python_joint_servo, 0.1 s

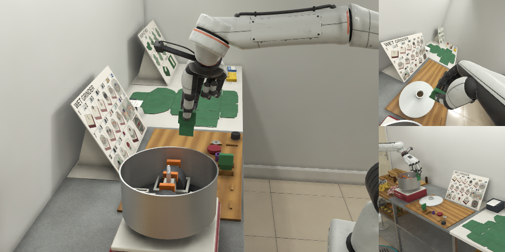R joints -9 -1 98 -68 90 73, 593 -61 1090, 19 -3 -98, 19 -98 6, 8, tips 21 53 177, 33 82 178, 10 82 178, -14 60 79, -31 59 72. Torso joints 398. Base. Camera 264 991 1541, 27 -87 -41, -95 -30 1
arm.servo_j([-0.163, -0.025, 1.715, -1.193, 1.564, 1.279])
arm.gripper.move(0.008)
arm.move_thumb(0.021, 0.053, 0.177)
arm.move_index(0.033, 0.082, 0.178)
arm.move_middle(0.010, 0.082, 0.178)
arm.move_ring(-0.014, 0.060, 0.079)
arm.move_little(-0.031, 0.059, 0.072)
torso.move(0.398)
base.move(0.000, 0.000, 0.000)

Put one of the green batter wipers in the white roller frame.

arm.servo_j([-0.266, 0.024, 1.626, -1.240, 1.670, 1.282])
arm.gripper.move(0.000)
arm.move_thumb(0.025, 0.088, 0.162)
arm.move_index(0.031, 0.067, 0.172)
arm.move_middle(0.008, 0.065, 0.170)
arm.move_ring(-0.014, 0.060, 0.080)
arm.move_little(-0.030, 0.059, 0.073)
